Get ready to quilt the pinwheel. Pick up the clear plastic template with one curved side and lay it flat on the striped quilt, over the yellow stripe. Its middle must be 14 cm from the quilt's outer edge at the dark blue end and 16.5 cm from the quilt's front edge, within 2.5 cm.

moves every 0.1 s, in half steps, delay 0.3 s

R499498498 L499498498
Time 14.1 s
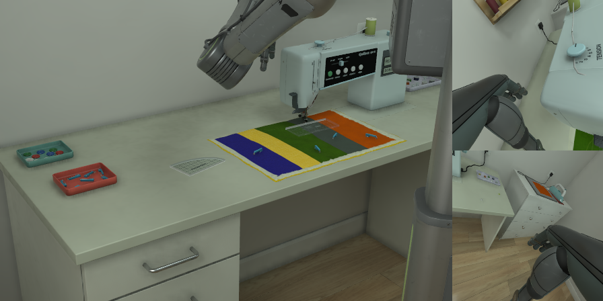C524 R757630636500600500520500598114t518487647i525624648m505625649r485625645l467623622e764607531 L531631712500600500480500402114t518513647i525376648m505376649r485375645l467377622e500602609

hold
Li501500500r500512501l500503501
Li502500500m501500500r500549492l502526508
Li503500500m502500500r502570465l507563495
Lm503500500r503561437l509573462
Lm502500500r503529444l505547445
Ll502514454
Lr500500491l500500483
Li500501500r500500497l501500494
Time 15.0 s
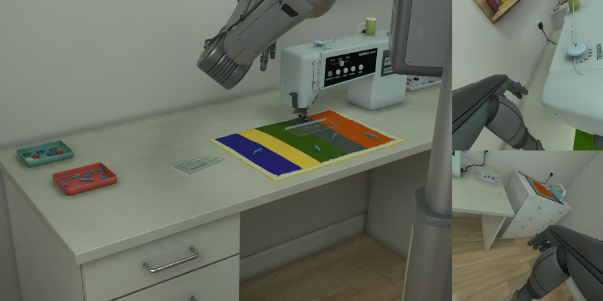C524 R757630636500600500520500598114t518487647i525624648m505625649r485625645l467623622e764607532 L531631712500600500480500402114t518513647i528376648m507376649r487446611l472439618e500602609

L492500490500504500500t500497501i500506501m500504500l501500497
L480502475498508501500t500493501i500509501m500507500
L462508456494518502500t500490501i500511500m500510500
L447514439493526503500t500489500i500511500m500511500
L437518423491538504500t500489500i500504500m500511500
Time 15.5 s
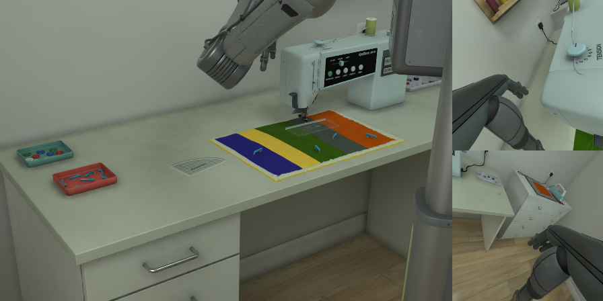C524 R757630636500600500520500598114t518487647i525624648m505625649r485625645l467623622e764607532 L531631712500600500480500402114t518512647i528378649m508376649r488452579l475454572e500602609

L430524411489548504500t500496500i500503500m500505500
L433526406487558505500t500496500i500502500m500504500
L440526407487562505500t500496500i500503500m500501500
L450524412489564504500t500487500i500506500m500505499r500500497l500499497
L458524417491566504500t499500500i501500500m500501500r501500500l500499500
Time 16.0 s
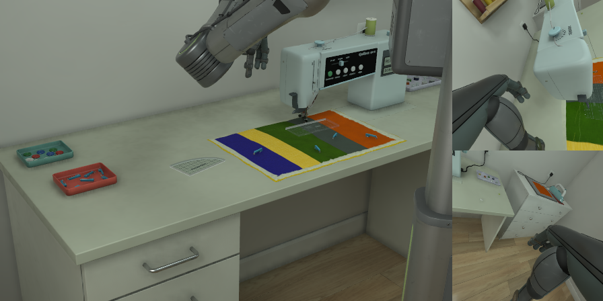C524 R757630636500600500520500598114t518487647i525624648m505625649r485625645l467623622e764607531 L520634699497600495460494409088t518497648i528391649m507392649r488452579l475454571e487597599

L462524422493566503500t500502500i500499500r500500501
L465524423494568502500t500506500l500500501
L466522427496566501500
L466522425496568501500
L464522426496566501500
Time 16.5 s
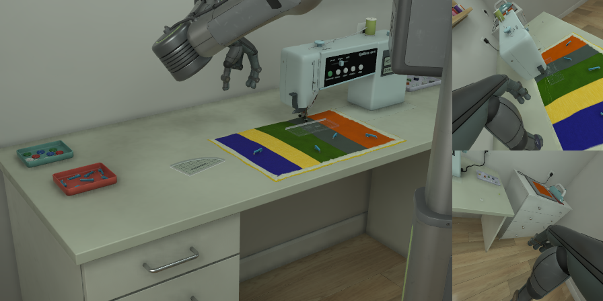C524 R757630636500600500520500598114t518487647i525624648m505625649r485625645l467623622e764607532 L509640680489599491423486438081t518493648i528394649m507394649r489452578l475453571e476591590

L461522425498568501500
L458522422497566499500
L457522420499568496500
L454522417498566494500
L451522416497566493500
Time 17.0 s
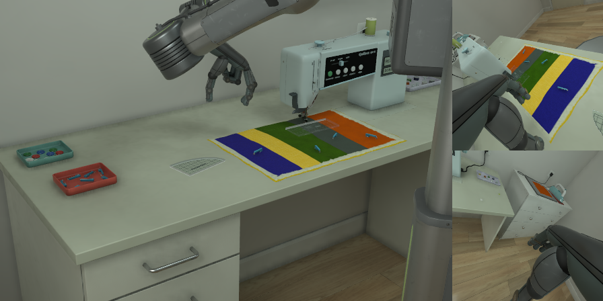C524 R757630636500600500520500598114t518487647i525624648m505625649r485625645l467623622e764607532 L501645665484599496403484482084t518495648i528393649m507394649r488452579l474453571e472589584

L451520414495564493500
L451518414495564491500
L454516417495560491500
L455516419495554491500
L459512426493546492500
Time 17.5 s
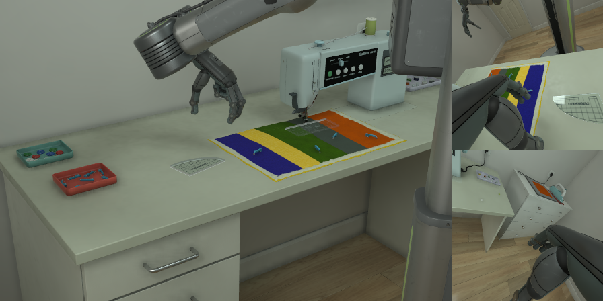C524 R757630636500600500520500598114t518487647i525624648m505625649r485625645l467623622e764607532 L491650648488599503405488530084t518495648i528393649m507394649r488452579l474453571e468586577

L464510432493540492500
L470506443493534492500
L475506452493530492500
L479502461493522494500
L484502470496518495500
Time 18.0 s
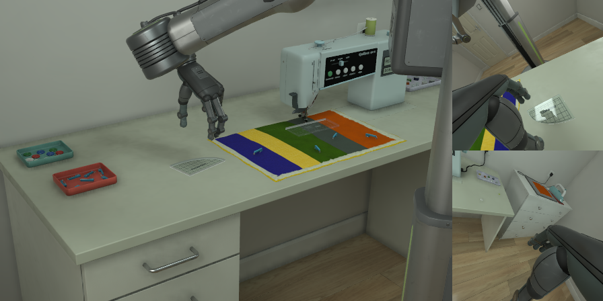C524 R757630636500600500520500598114t518487647i525624648m505625649r485625645l467623622e764607532 L482653632496600502424496565084t518495648i528393649m507394649r488452579l474453571e465585571

L490500478
hold
L500498496498502501500
hold
hold
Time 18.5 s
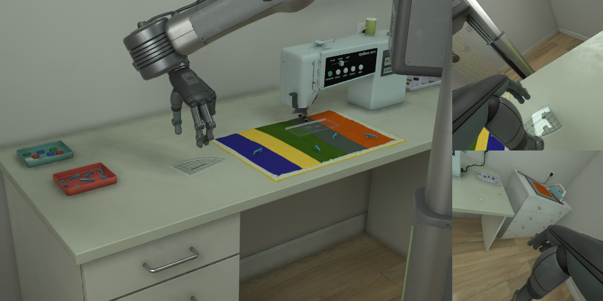C524 R757630636500600500520500598114t518487647i525624648m505625649r485625645l467623622e764607532 L478654624501600499436501577084t518495648i528393649m507394649r488452579l474453571e465584568

L501500497
L502512495
L505530492
L507548491
L507560491
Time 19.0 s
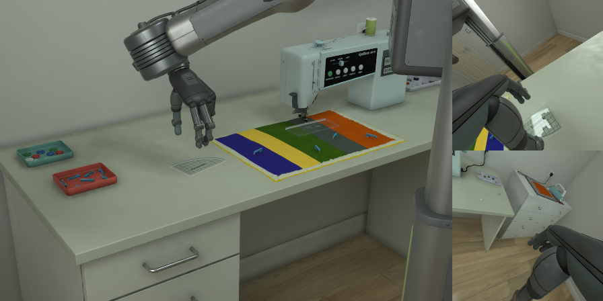C524 R757630636500600500520500598114t518487647i525624648m505625649r485625645l467623622e764607532 L478655623501600498436502577084t518495648i528393649m507394649r488452579l474453571e465585568

L505562492
L504560494
L502550495
L501540497
L499528498
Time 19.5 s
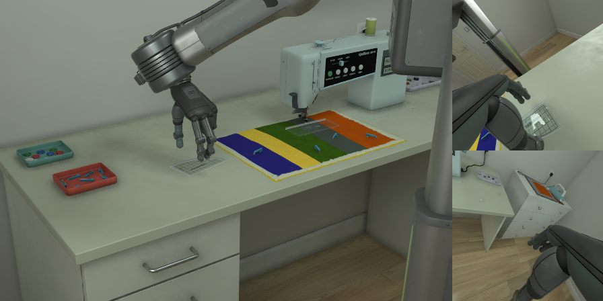C524 R757630636500600500520500598114t518487647i525624648m505625649r485625645l467623622e764607532 L479665622501600498436502577084t518495648i528393649m507394649r488452579l474453571e469592568

L502518499
L499512498
L499512498
Lt499500500
hold
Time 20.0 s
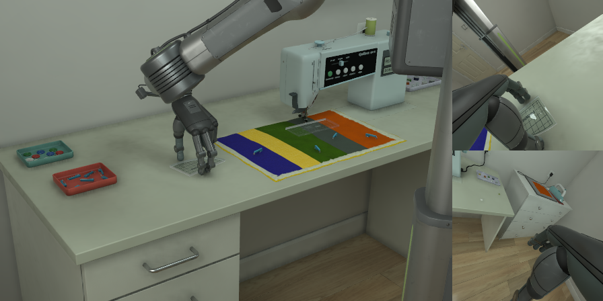C524 R757630636500600500520500598114t518487647i525624648m505625649r485625645l467623622e764607532 L479672622501600499436501577084t518495648i528393649m507394649r488452579l474453571e473597568

hold
L499502498
L499496498t498501500
hold
L499496498
hold
Lt500499500i500501500m500502500
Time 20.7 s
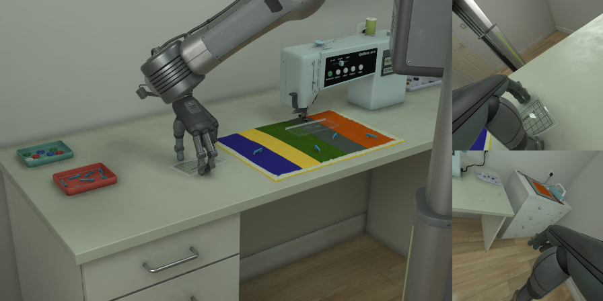C524 R757631636500600500520500598114t518487647i525624648m505625649r485625645l467623622e764607532 L479672622500600499436501577084t518495648i528393649m507393649r488452579l474453571e473597568

Lt501495500i500504500m500505500
Lt501492500i500508500m500508500
Lt501490500i500510500m500505500
Lt500496500i500504500m500505500
Lt500496500i500504500m500504500
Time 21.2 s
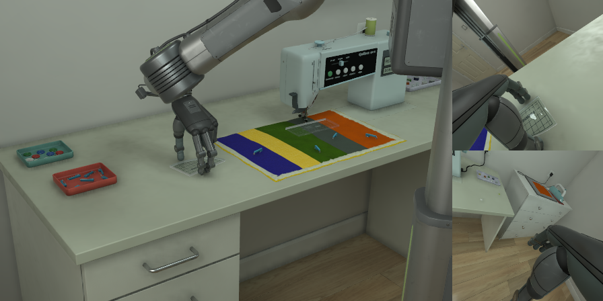C524 R757630636500600500520500598114t518487647i525624648m505625649r485625645l467623622e764607532 L479672622501600498436502577082t517494648i528394649m507395649r488452579l474453571e473596568

Lt500499500i500501500m500501500
Lt500495500i500503500m500502500r500500498l501500498
Lr500500496l501500497
Lt501493500i500505500m500503500
Lr500500496l500500497
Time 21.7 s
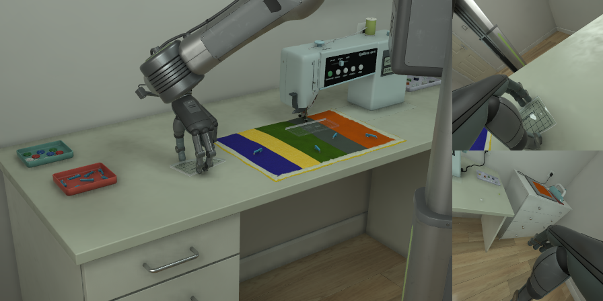C524 R757630636500600500520500598114t518487647i525624648m505625649r485625645l467623622e764607532 L479672622501600498436502577068t518488648i528402649m507403649r488452579l474453571e473596568

Lm500503499r500500497l500499497
Lt501493499i499505499r500499497
hold
Lr500499498
L504498492500496500500
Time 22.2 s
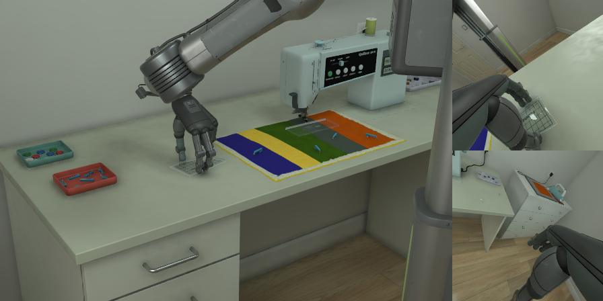C524 R757630636500600500520500598114t518487647i525624648m505625649r485625645l467623622e764607532 L479672622501600498436502577065t518486648i528403650m507405649r488452573l474452566e473596568

L508498486500490500500t500493500i500504500m500502500r500499498l500500499
L513500478502484499500i500504500m500503500l500500498
L519500471502478499500t500495500m500502500
L524502461500470500500t500497500i500500501m500500501l501500500
L530502455500464500500t500498500i500499500m500499500r500500502l501500502
L532502449500458500500r500501503
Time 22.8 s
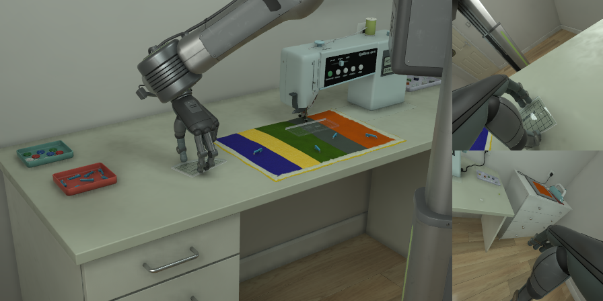C524 R757630636500600500520500598114t518487647i525624648m505625649r485625645l467623622e764607532 L480672620501600499432502573059t518484648i528407649m507407648r488451570l474452564e472596566

L535502444502456499500t500499500i500498500m500498500r500501503l500501503
L538502443501454497500r500501503l500501503
L540502440501452497500r500500503
L540502442499452498500l501500502
L538502443500450500500i501502500m500502500r500500502
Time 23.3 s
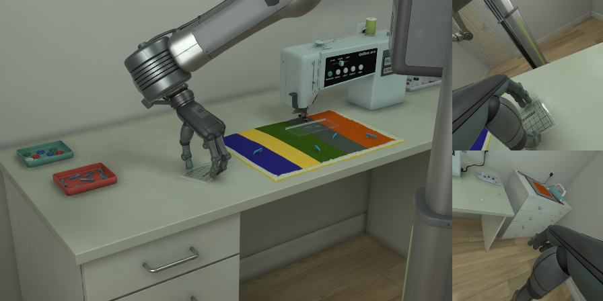C524 R757630636500600500520500598114t518487647i525624648m505625649r485625645l467623622e764607532 L487672611501600499415501552060t517484648i528406649m507406648r489451573l475453566e467591554

L538502443502452499500
L538502443502452499500t501500500i500498500m500499500l500500501
L538502443502452499500
L539502445501452497500r500500501
L538502447501454497500t501498500i500501500m500502500
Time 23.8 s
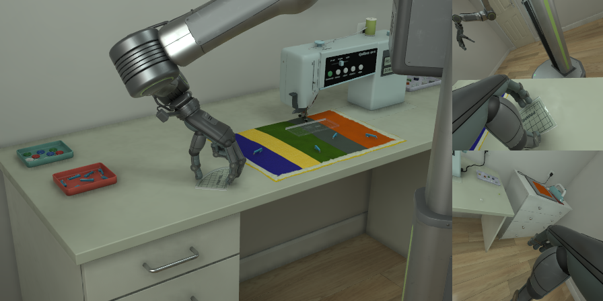C524 R757630636500600500520500598114t518487647i525624648m505625649r485625645l467623622e764607532 L495672599501600499402501519060t517485648i528408649m507406649r489452576l475453569e463583537

L536502453501458497500
L533500456500462500500
L530502459500466500500t501499500i501498500m500499500
L527502464500470500500
L524502467502472499500
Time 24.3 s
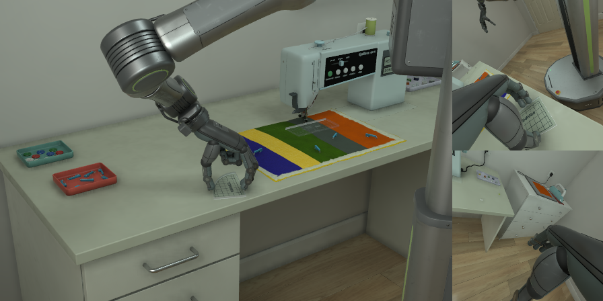C524 R757630636500600500520500598114t518487647i525624648m505625649r485625645l467623622e764607532 L503672589502600500401502486060t517484648i528407649m507406649r489452577l475453569e462575521

L520502473502476499500i500501500m500501500
L515500477500480500500
L512500481500486500500
L510502486500490500500
L505502490500494500500i500498500m500499500
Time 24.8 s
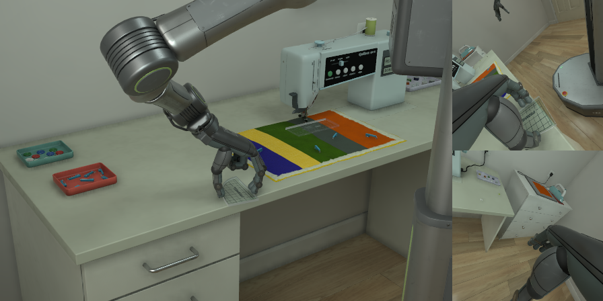C524 R757630636500600500520500598114t518487647i525624648m505625649r485625645l467623622e764607532 L508672583502600501406502466061t517484648i528406648m507405649r489452577l475453569e464572510

L502502495500496500500
Li500501500m500501500
hold
hold
L504502492
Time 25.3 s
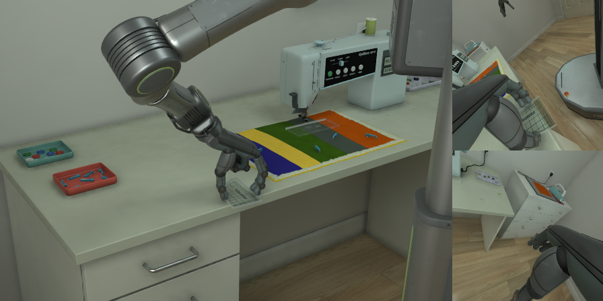C524 R757630636500600500520500598114t518487647i525624648m505625649r485625645l467623622e764607532 L509672581501600501408502460061t517484648i528406648m507405648r489452577l475453569e465572507

L508502486500498500500
L511500479500496500500i500498501m500498501
L513500478500496500500i500500501m500500501
L510502481500496500500
L508502486l500500501
L505502490500498500500t501501500i500498500m500499500
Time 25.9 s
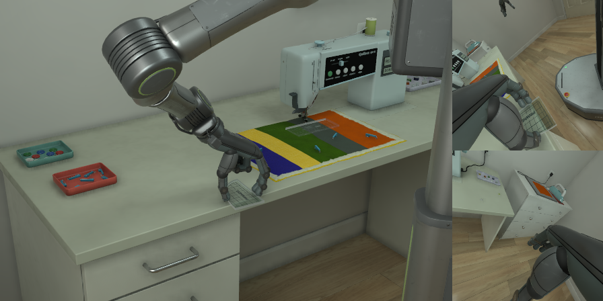C524 R757630636500600500520500598114t518487647i525624648m505625649r485625645l467623622e764607532 L511672579501600501409502458061t517484648i528406649m507405649r489452577l475453569e466572505

Lt501505500i500493500m500494500r500500501
Lt501508500i500490500m500491500
Li500491500m500491500
Lm500495500
Li500499500
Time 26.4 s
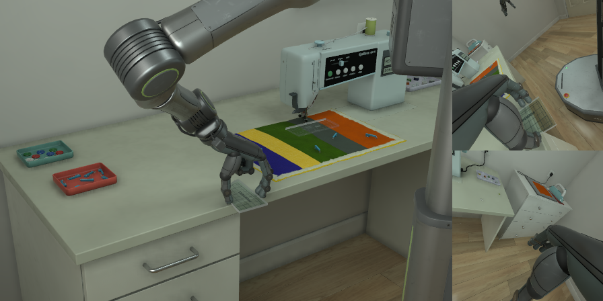C524 R757630636500600500520500598114t518487647i525624648m505625649r485625645l467623622e764607532 L512672577502600501410502457066t518487648i528403649m507403649r489452578l474453570e467571502

hold
Lt500501500i500499500
L502500493t500504500i500496500m500496500
L506500487
L508498480500498500500
L509498478
L506504481
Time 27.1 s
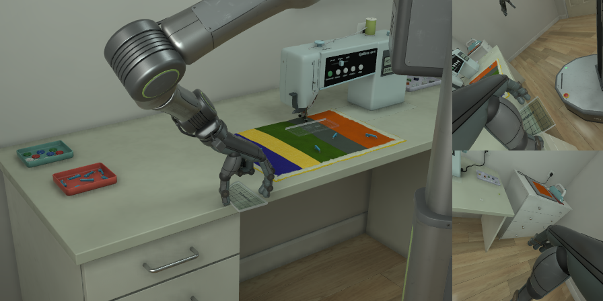C524 R757630636500600500520500598114t518487647i525624648m505625649r485625645l467623622e764607532 L512672576502600501410502457083t518494648i528394649m507394649r489452578l474453570e467572502

L504510488
L502512493
L501510497
hold
hold
